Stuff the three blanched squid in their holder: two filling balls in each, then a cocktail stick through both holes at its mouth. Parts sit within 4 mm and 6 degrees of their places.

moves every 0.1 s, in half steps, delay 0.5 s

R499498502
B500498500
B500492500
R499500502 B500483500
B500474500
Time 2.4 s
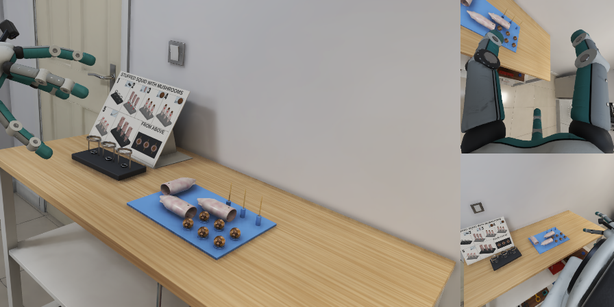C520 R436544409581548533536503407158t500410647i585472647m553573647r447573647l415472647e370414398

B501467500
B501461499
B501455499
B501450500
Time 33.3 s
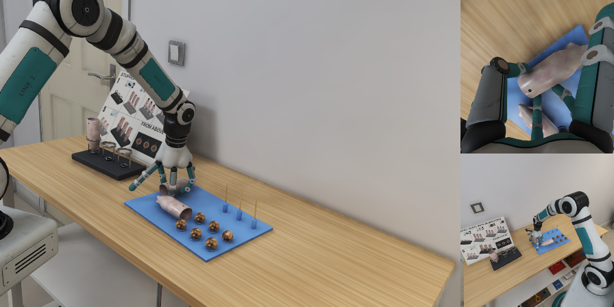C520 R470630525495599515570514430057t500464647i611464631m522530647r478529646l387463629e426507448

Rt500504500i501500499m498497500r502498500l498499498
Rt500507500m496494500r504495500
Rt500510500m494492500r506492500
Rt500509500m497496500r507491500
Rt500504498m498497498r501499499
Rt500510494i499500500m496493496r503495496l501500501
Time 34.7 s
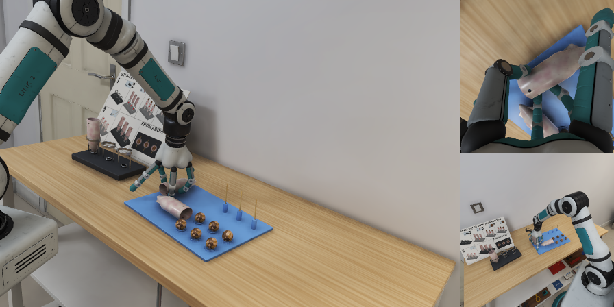C520 R470630525495599515570514430045t500470646i604466637m518526646r483525646l394465635e426507448

R500474500496480489500i496501502l501500501
R498462499494472484500
R496458498493470481500i497501501m495487494
R495460502491468482500i497501502r504488495
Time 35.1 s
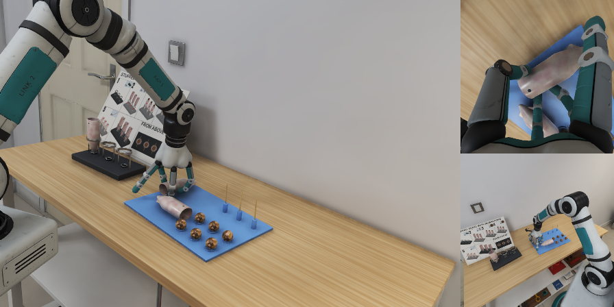C520 R470630525495599515570514430045t500470646i598468641m518526646r483525646l399467640e426507448

R491464505491468482500i496501502m496487495
R488466506491468482500
R486468506491470482500
R484472510488470483500
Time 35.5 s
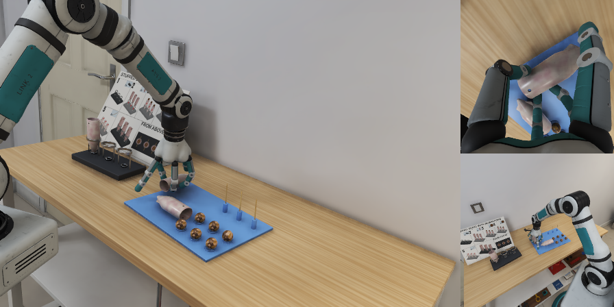C520 R470624525501599511581505442044t500470646i594469643m517525646r483525646l402468641e422504447

R481474513488470483500t500517492m497487495r503488495
R480476515490468484500
R477476516490468484500
R474478516488470483500m498487495r502488496
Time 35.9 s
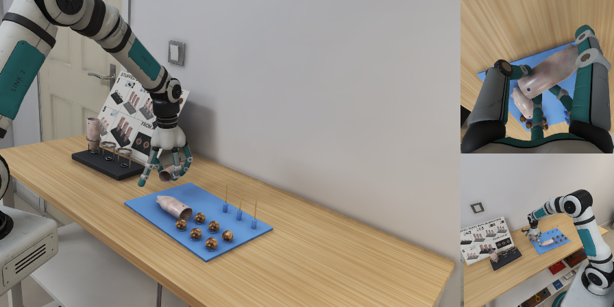C520 R468616526515599506593488466044t500470646i590471645m517525646r484524645l402468641e417502445

R474480516488470483500
R474480516488470483500
R475480515488470483500
R475480515488470483500m498487495r501487496
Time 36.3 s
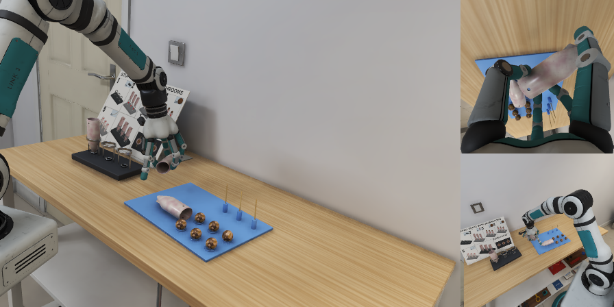C520 R464611529525597502596476488044t500470646i590471645m517525646r484524645l402468641e412501446

R474480516489470481500
R474482516489470481500
R473482516488472483500
R473482516488472483500
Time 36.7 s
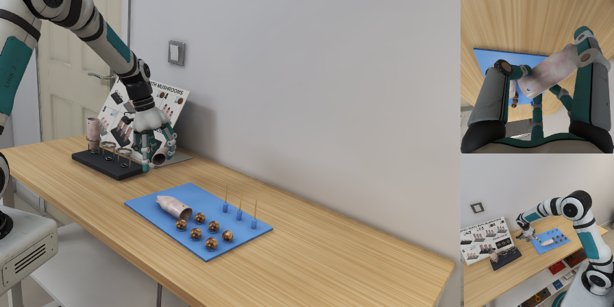C520 R458607533537593501592463513044t500470646i590471645m518525646r484524645l402468641e407500447

R474484516487472481500
R474484516488472479500m498486495r500487495
R473484516487472481500
R473484516487472481500
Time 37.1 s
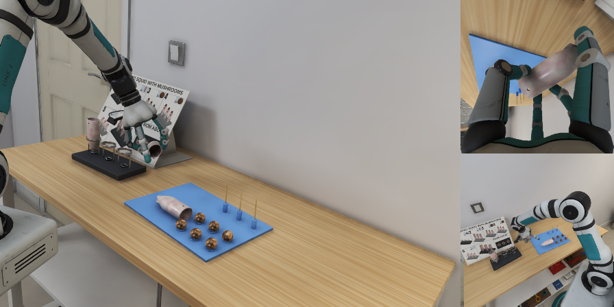C520 R452602537550586502579453539044t500470646i590471645m518525646r483524646l402468641e403500447

R474486516488472479500
R474488516488472479500
R472486517488474479500m499487495r500487496
R472486517488474479500
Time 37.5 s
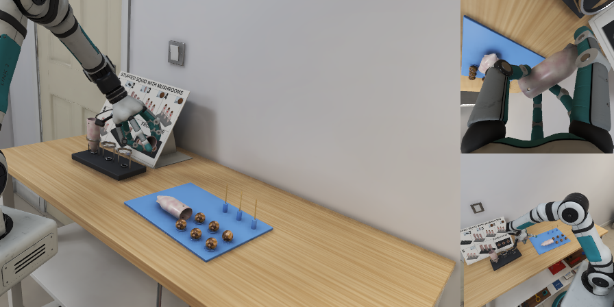C520 R447599541561579506563447557044t500469646i590471645m518524646r483524645l402468641e399500448

R472488517486474478500
R473490516486474478500
R472490517487474476500
R472488517489476477500
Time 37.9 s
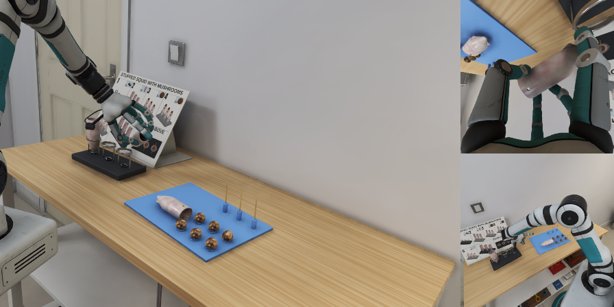C520 R441596545571570513540445574044t500469647i590471645m517524646r483524645l402468641e395501450

R472490517489476477500m500487496r499487496
R472490517487474476500
R472490517488474474500
R472492517490476475500
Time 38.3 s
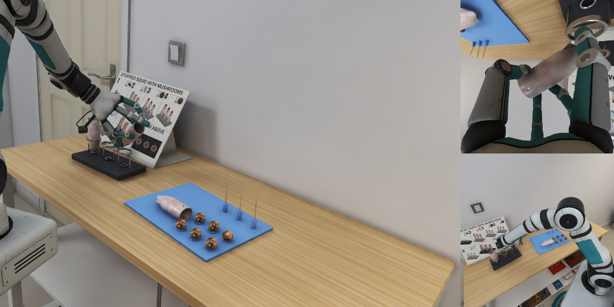C520 R435594550578558521515449585044t500469647i590471645m517524646r483523645l402468641e391502451

R471492519490476475500
R470492521488476474500
R469494518489478472500
R469494518491478473500
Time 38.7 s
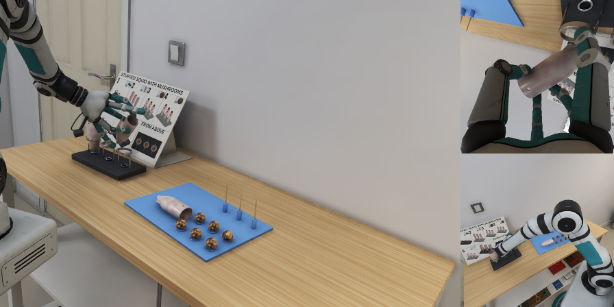C520 R428591555583546532489457590044t500469647i590471645m518524646r483523645l402468641e387503453

R468494520491476473500
R470494521491476473500m501486496r498487496
R467496522491478473500
R468496520492478474500
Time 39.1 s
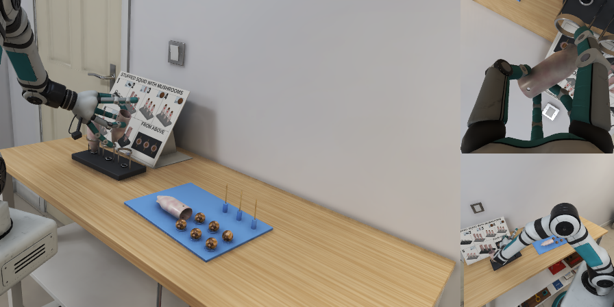C520 R421590560584532544466469589044t500469647i590471645m518524646r483523645l402468641e384505455

R472496517494480475500
R478496514496486480500
R487498509497490488500
R494498504
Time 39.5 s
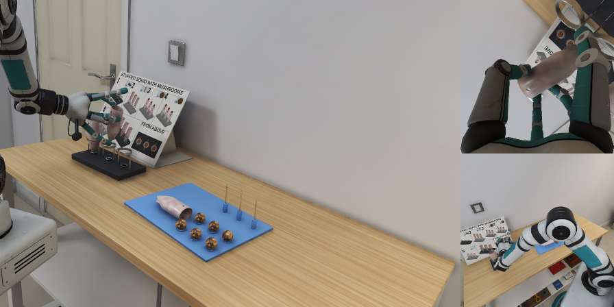C520 R414589565580519556446485583044t500469647i590471645m518524646r483523645l402468641e381508458

R498498499499498497500
R499496497501498498500
hold
hold
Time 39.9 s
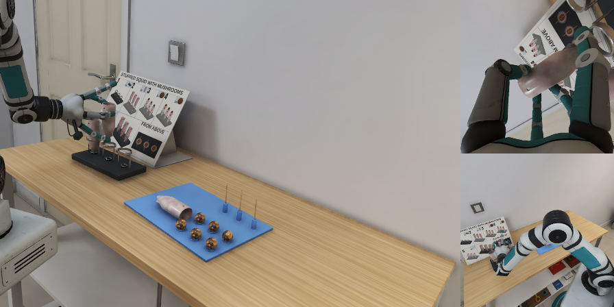C520 R408588570575509565434499575044t500469647i590471645m518524646r483523645l402468641e379509460

hold
hold
hold
R504498497
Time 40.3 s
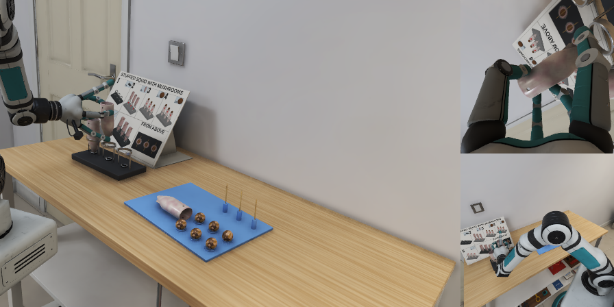C520 R407588570574507567433500574044t500469647i590471645m518524646r482523645l402468641e379510460

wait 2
Rm502486495r497487496
hold
R502500496
R502512496498502499500
R502526496
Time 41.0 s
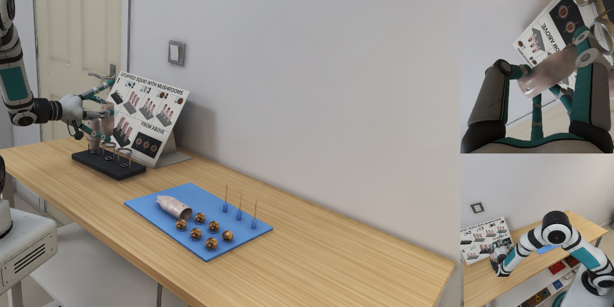C520 R407588570574507567433500574044t500469647i590471645m518524646r482523645l402468641e379510460

R502532501497502501500
R503532504
R503528508
R505528509
R504526506
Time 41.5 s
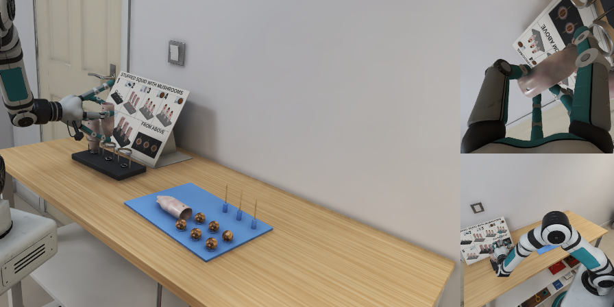C520 R407591570574508566433501575044t500469647i590471645m518524646r482523645l402468641e379511462

R502524501t500519491i499502500m503487496r497488497
R500522496
R500522496
R502518496
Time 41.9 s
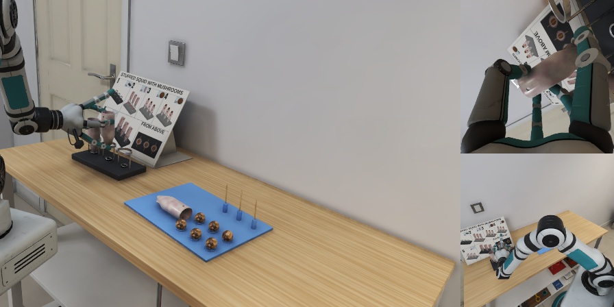C520 R408597571575509566434502575044t500469647i589469645m518524646r482523645l402468641e378516466

R502512496
R502504496
hold
hold
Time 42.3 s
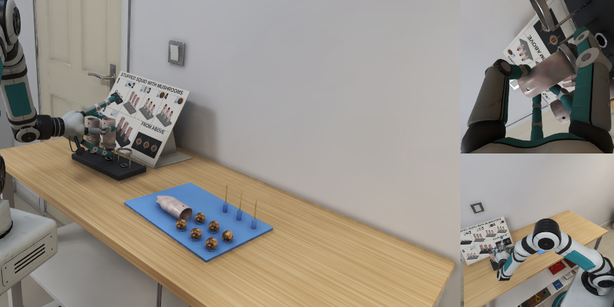C520 R408604572575509566434502575044t500469647i588471645m518524646r482523646l402468641e377519469

R501498498t500511495m500494498r500494498
R501500498t500501500m500499500r500499500l499500500
Rt500499500m501500500r499500500
Rm501500500r499500500
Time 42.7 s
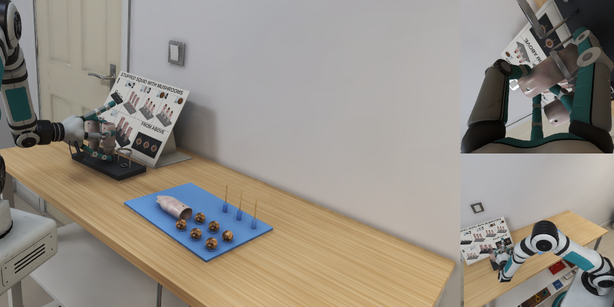C520 R408606572575509566434502575044t500469647i589471645m518524646r482523646l402468641e377520470

Rt500500499m501501500r498501500
Rt500500499m501501500l501500501
R501494498t500497500i502500499m503503500r496503500l500500501
R498488495t500497500m503503500r496503500
R482478473500502500500m502502500l499500500
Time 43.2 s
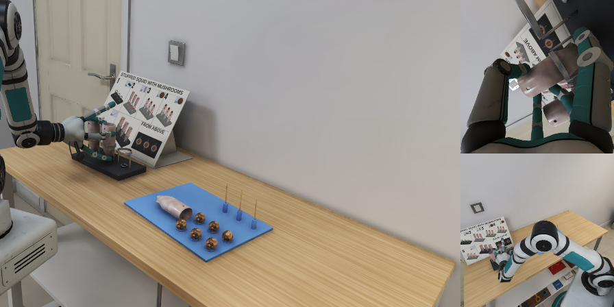C520 R408606572575509566434502575048t500466647i589471645m518525646r482525646l402468641e377520470

R472468451496506503500i510497495r499502500l494498495
R496466438492516507500t500501500i515495491m500501500l494498496
R531472435488528512500t500501500l489496491
R551478436485532517500i514495490l490497492
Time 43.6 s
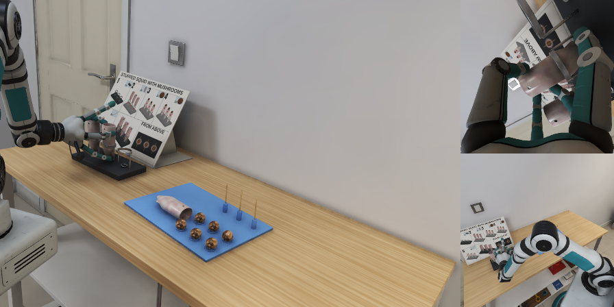C520 R407605572575509566434502575054t500464647i590471644m520528646r479527646l402468641e377519470

R556480438486532520500i510497492r500501500l492497493
R555482440488532521500
R552486443489532523500i503499497l498499498
R553488446491530524500i502499498
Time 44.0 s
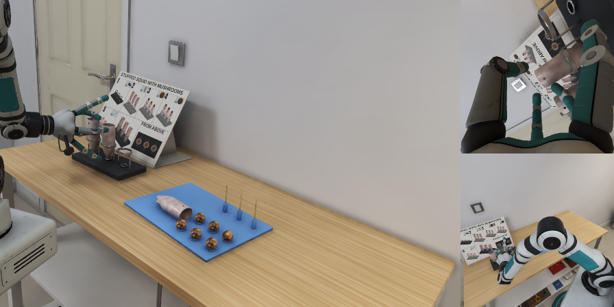C520 R409599558583518554445503583056t500464647i603467637m521529646r478529646l394466635e376512461

R552490447491530524500l498500498
R551492449492530525500
R552496452494530526500
R551498454494528526500l497499497
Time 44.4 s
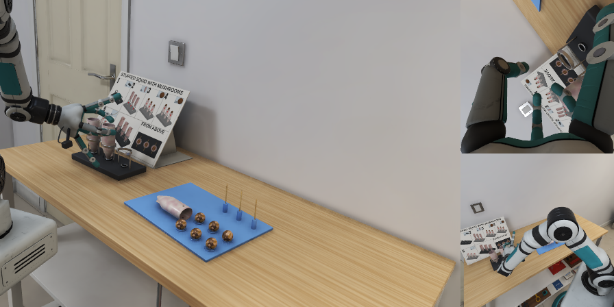C520 R420596545588536532465504594057t500464647i612464630m521529646r478530646l389464631e382505454

R550500455496528527500
R549502455498528528500
R550502455498528528500
R549504457500526529500
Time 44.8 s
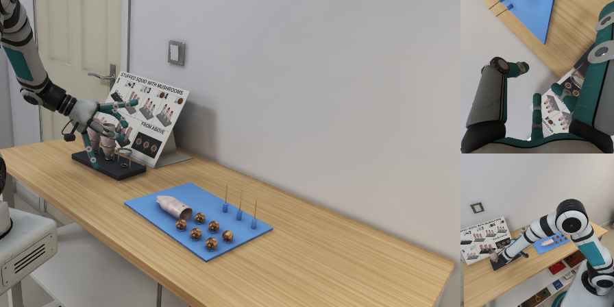C520 R432596534584554510485505599057t500464647i612463629m521529646r478530646l390465632e388500448

R549508459500526527500
R549510457502528528500
R550512460502528528500
R550512460505526527500
